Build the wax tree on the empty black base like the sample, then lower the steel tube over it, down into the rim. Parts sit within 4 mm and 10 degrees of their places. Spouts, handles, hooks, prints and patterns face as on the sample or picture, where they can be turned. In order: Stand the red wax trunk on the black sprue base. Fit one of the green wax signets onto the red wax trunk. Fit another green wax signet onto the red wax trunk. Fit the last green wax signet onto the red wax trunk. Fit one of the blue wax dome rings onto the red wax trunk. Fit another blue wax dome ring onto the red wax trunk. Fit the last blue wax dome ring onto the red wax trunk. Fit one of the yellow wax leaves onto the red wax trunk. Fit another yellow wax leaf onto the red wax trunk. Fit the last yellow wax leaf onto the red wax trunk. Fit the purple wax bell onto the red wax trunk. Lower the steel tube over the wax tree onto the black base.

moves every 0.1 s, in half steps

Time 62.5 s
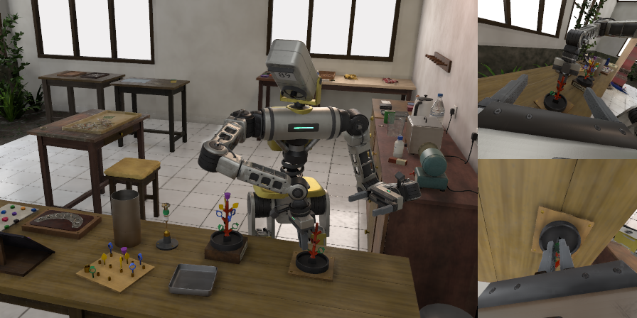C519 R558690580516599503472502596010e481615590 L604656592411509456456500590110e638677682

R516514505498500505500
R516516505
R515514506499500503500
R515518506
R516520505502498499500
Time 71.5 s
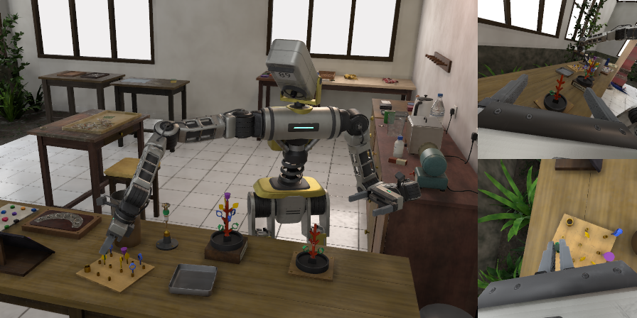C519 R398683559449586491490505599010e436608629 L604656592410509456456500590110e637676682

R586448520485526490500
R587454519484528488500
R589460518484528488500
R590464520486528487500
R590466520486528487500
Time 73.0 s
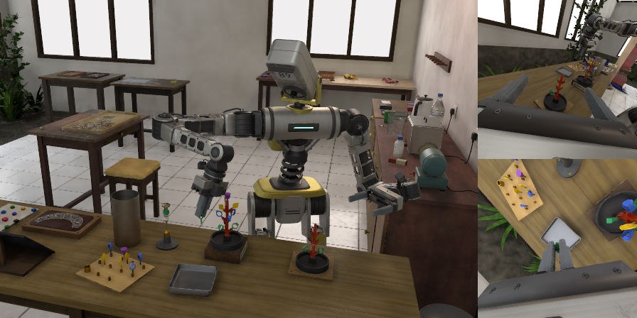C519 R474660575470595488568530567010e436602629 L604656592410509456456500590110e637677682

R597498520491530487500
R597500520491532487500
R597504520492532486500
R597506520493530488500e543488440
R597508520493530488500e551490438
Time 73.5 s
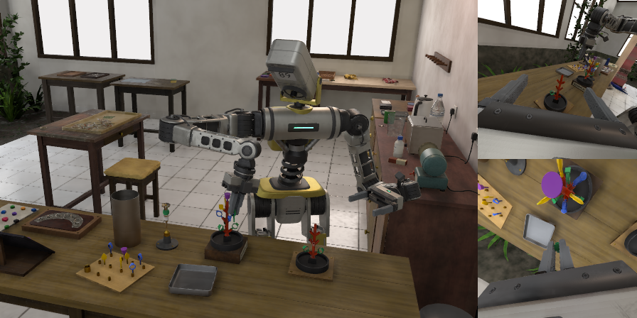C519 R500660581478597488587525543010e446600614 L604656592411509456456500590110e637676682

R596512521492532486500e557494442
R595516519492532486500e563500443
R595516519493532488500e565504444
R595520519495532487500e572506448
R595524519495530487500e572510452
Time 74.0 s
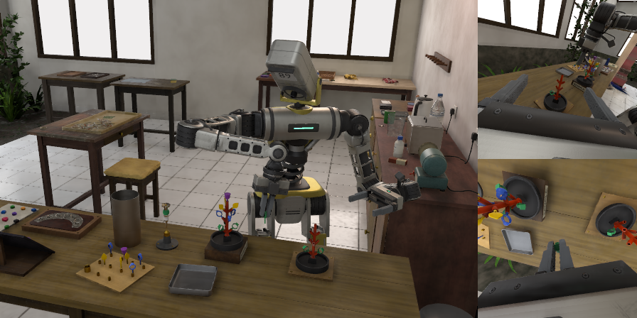C519 R526665587486598487598516514010e463600599 L604656592411509456456500590110e638677682

R592528519495530487500
R592530519495532487500
R591534517495532487500
R591540517498528488500
R588544516499524489500
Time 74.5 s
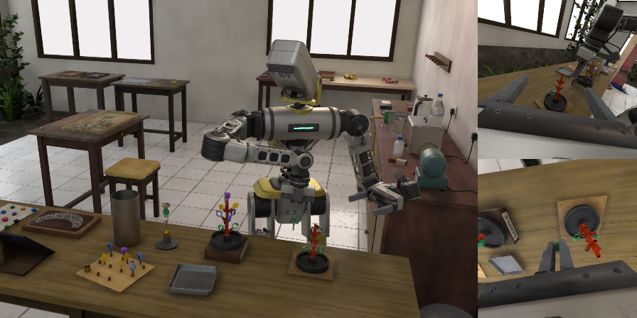C519 R549672591492599486599506488010e485607589 L604656592411509456456500590110e638677681

R582546513498518492500
R567546510499510494500
R550542505498506496500
R530534497499502498500
R514526492
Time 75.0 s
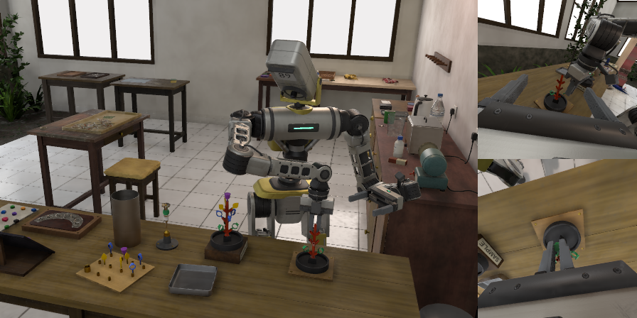C519 R567684594496599486597501476010e501616587 L604656592411509456456500590110e638677682

R503514494
hold
hold
R499504498498498501500
R499508498
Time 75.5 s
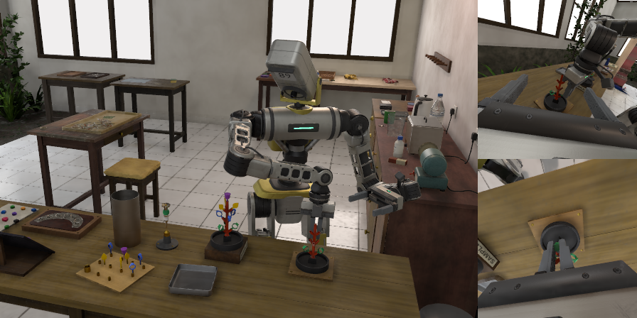C519 R568688592496599486597501477010e501617587 L604656592411509456456500590110e638677682

R499508498
R499506494
R498508492
R498508492
R499506494
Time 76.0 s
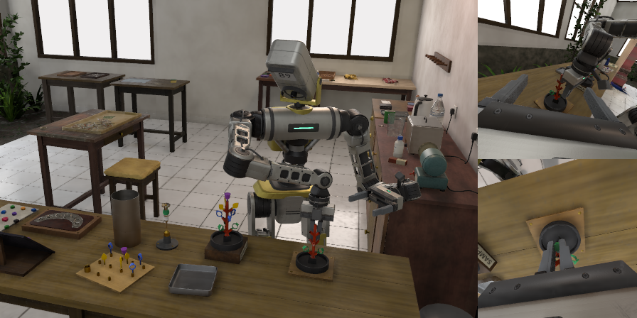C519 R568690591496599486597501477010e501618587 L604656592411509456456500590110e638677682

R498504492504500500500
R496510488506500499500
R495516482
R495516482504500498500
R496516484
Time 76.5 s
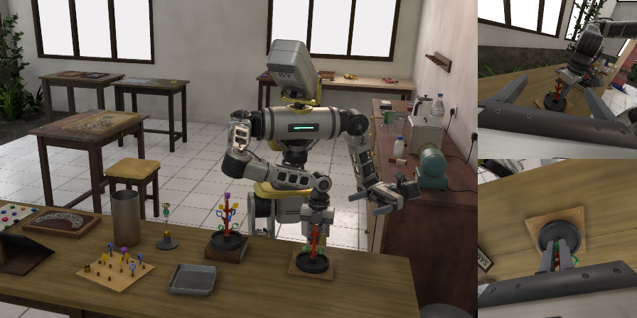C519 R568691589498600490597500478010e500619587 L604656592411509456456500590110e638677682

R495518482
R492520481
R491520482499502503500
R491520484e500500500
R492516486496502502500
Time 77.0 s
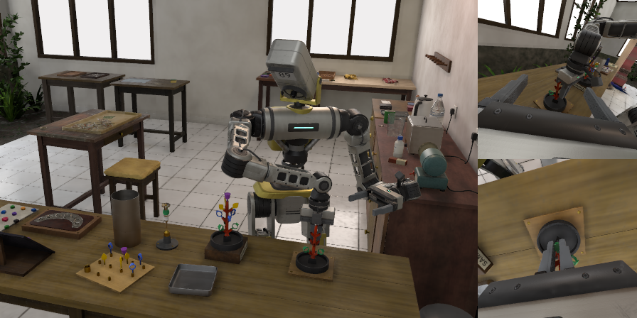C519 R568691589498600491597500478010e500619587 L605656592411509456456500590110e638677682

R493512490
R493508495495502503500
R495504498493502504500
R496504502488502504500
R497504504488500504500
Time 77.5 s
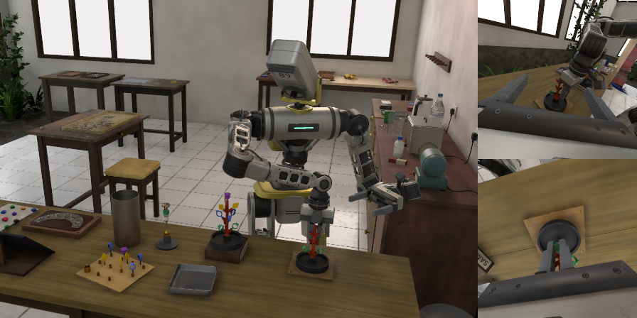C519 R568691590496599486597500477010e501618587 L604656592411509456456500590110e638677681

R499502503492500502500
hold
hold
R500496504
R500490509499500503500
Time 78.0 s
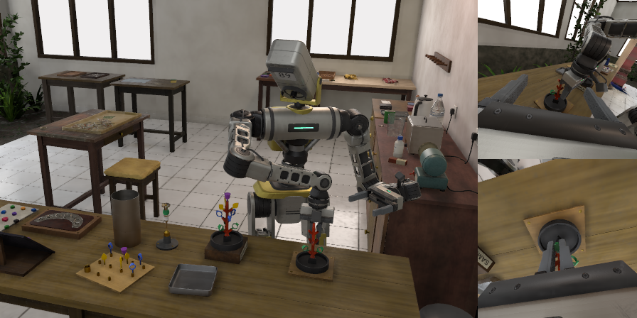C519 R568691590496598483597500477010e501618587 L604656592411509456456500590110e638677682

R501486511
R504486512
R503484514
R502484512
hold
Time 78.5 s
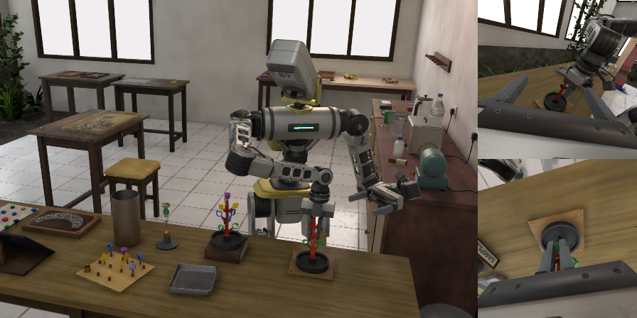C519 R568687593495598483597501477010e503616587 L604656592411509456456500590110e638677682

R501498502
hold
hold
R502496508499500498500
R503490514494500497500
R505488518485500497500
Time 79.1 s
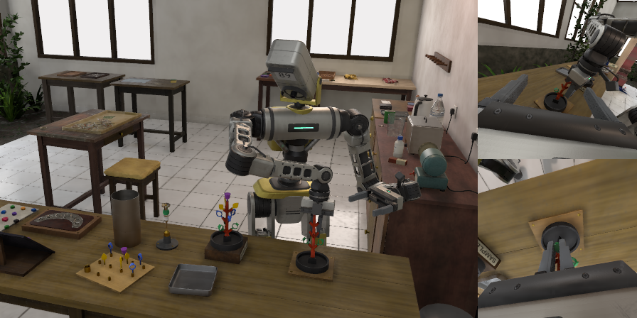C519 R569686594496598480597500477010e503616587 L604656592411509456456500590110e638677682

R504492512476502497500
R502498508480502497500
R501502506487500498500
hold
hold
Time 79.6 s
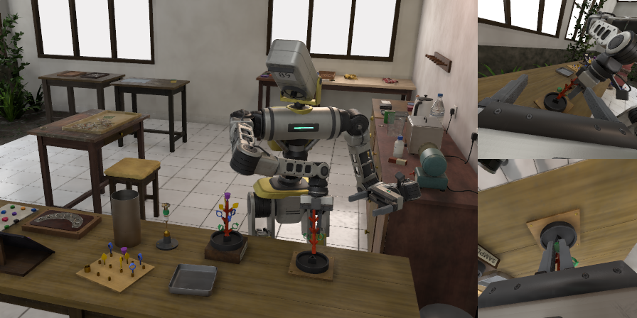C519 R569686597498594466597494477010e507616587 L604656592411509456456500590110e638677682

hold
R497500499503500501500
R496500497
R496500493504500500500
R497502490507500501500
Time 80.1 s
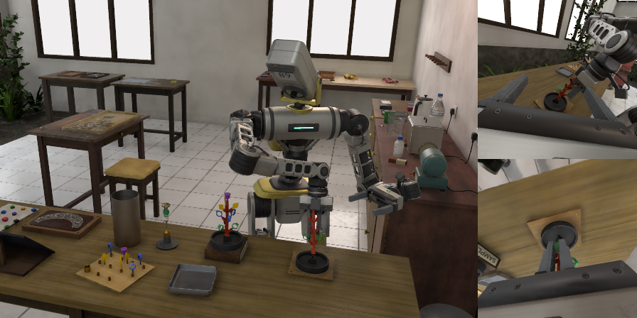C519 R569686596497595469597495477010e505615587 L604656592411509456456500590110e638677682

R497502490509500500500
R496504493507498501500
R497504495504498500500
R499504498503500501500
hold
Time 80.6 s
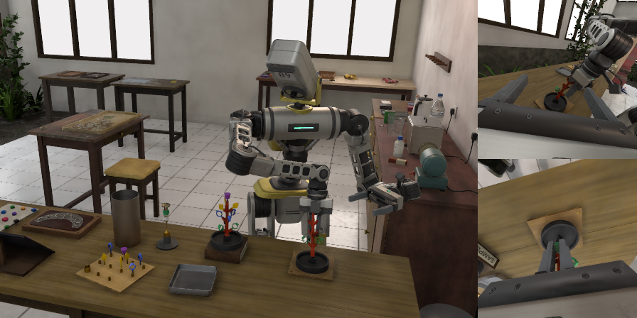C519 R568687594497597474597497477010e503616587 L604656592411509456456500590110e638677682

R500500500
hold
hold
R498500496507500501500
R499500494514498501500
R500498491518498499500
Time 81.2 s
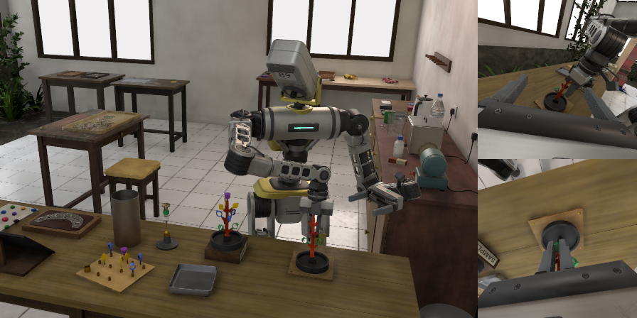C519 R568687593497598481597499478010e502616587 L604656592411509456456500590110e638677682

R501498490521498500500
R501502490520498503500
R501504490519498501500
R501506493516500500500
R499506494512500501500
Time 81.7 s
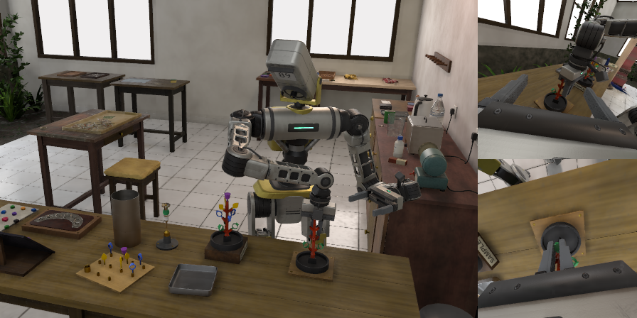C519 R568687591496600497598503479010e500617587 L604656592411509456456500590110e638677682

R500508496509500500500
R500510496507500501500
R499510498e504498500
R500508500
R500504500
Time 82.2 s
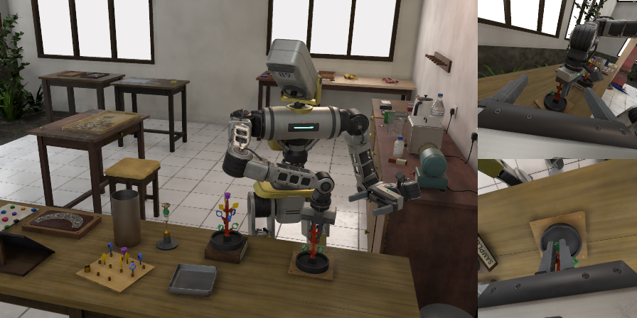C519 R568689590495600502598505479010e500618587 L605656592411509456456500590110e637676682

hold
R500502500
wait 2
R498502501492500498500
R499502503484502495500
R497502504481504494500
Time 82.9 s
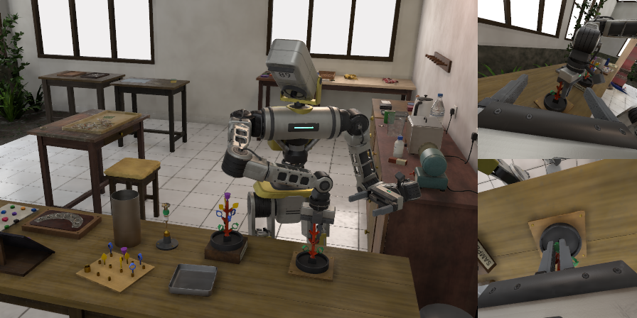C519 R568690591497600496598502478010e500618587 L604656592411509456456500590110e637676682

R498502501483504493500
R501500497494504497500
R502500495506502499500
R499506489509500500500
R496512484507500501500
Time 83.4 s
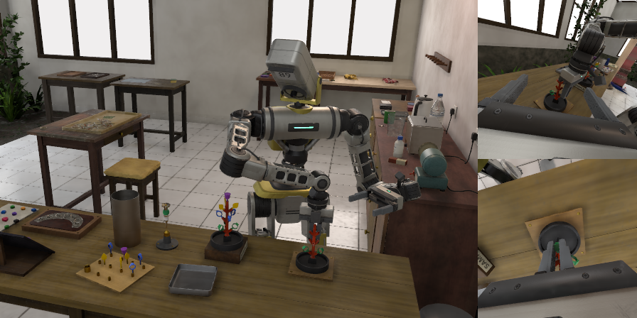C519 R568690590500600492597498476010e498618587 L605656592411509456456500590110e637676682

R496516484
R495516487503500501500
R494518485
R493520483
hold
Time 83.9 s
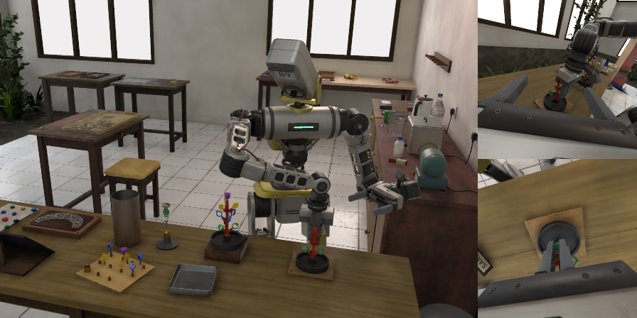C519 R568691589500600496597499477010e498618588 L604656592411509456456500590110e637676682

hold
R493516488
R493510492496502502500
R496506497495502503500
R496504500492502502500
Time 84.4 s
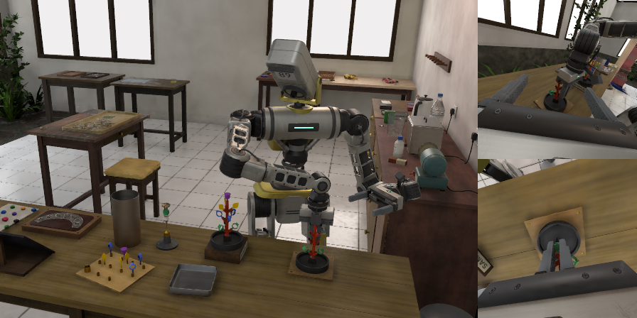C519 R568691589500600494597499476010e498618587 L605656592411509456456500590110e637676682

R497502504490500503500
R498502505490500503500
hold
R501500502496500502500
hold
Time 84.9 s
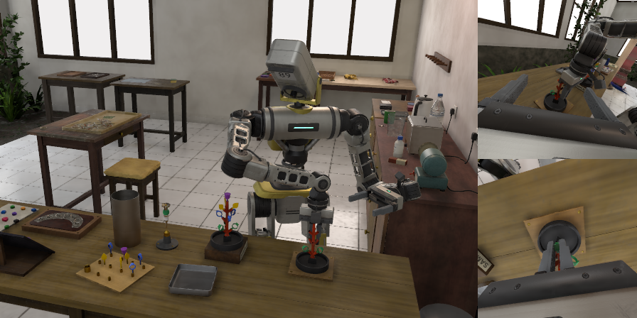C519 R568691590498599488597499476010e500618587 L604656592411509456456500590110e637676682

hold
R500500500502500499514
hold
hold
hold
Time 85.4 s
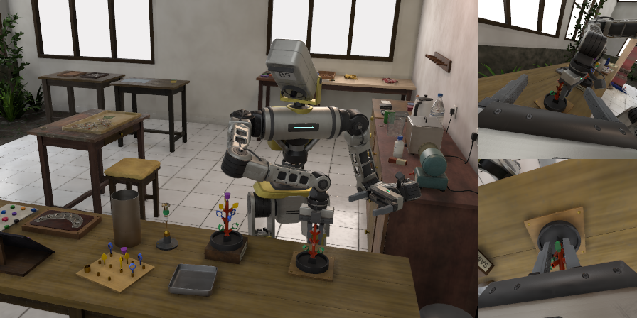C519 R568691590499599488597499476024e499618587 L604656592411509456456500590110e637676682

hold
hold
R499486503
R499466503
R498440505498500501500
R495422507
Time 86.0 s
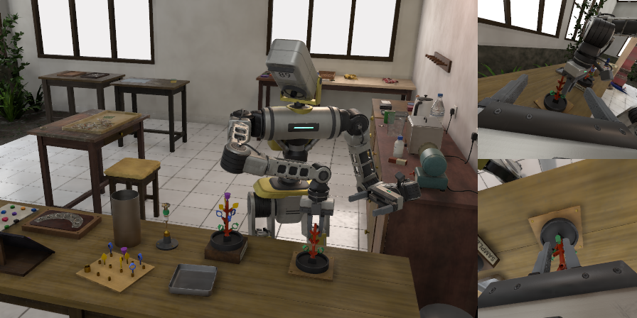C519 R567682591498599487597499476024e499614587 L604656592411509456456500590110e637676682

R482410505500498500500
R465404503500496500500e458440502 Le500502500
R448408501500490500500
R436416500499486498500
R424426498498482496500
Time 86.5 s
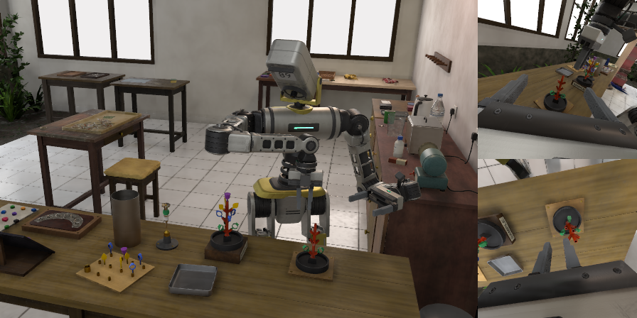C519 R555657591501599486599497484024e485600589 L605656592410509456456500590110e637677682

R414436496496480497500
R409446495497480499500
R406454494499480498500
R400462492497478499500
R396470493496478497500
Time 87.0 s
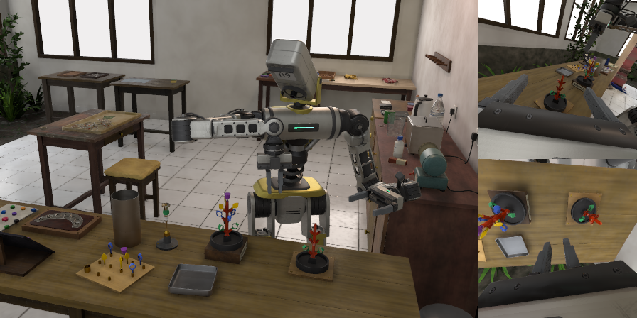C519 R529644590506598484600494505024e457597604 L605656592410509456456500590110e637677682

R396476493496480497500
R396482493495480498500
R393490492496480500500
R393498492496478500500
R393504492495478498500
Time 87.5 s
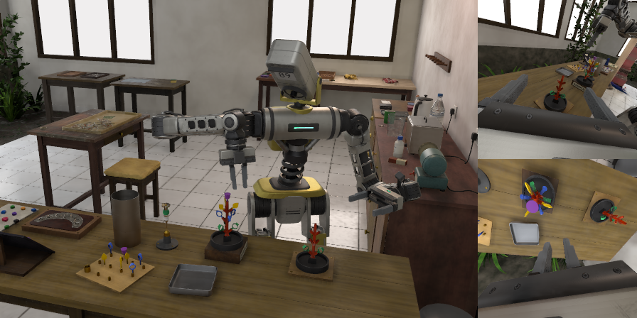C519 R503641588511598482597493522024e435602632 L604656592410509456456500590110e637677682

R393508492495480498500
R393514492495480498500
R395520491495478498500
R396528493496478500500e494518574 Le501500502
R398532492494480501500
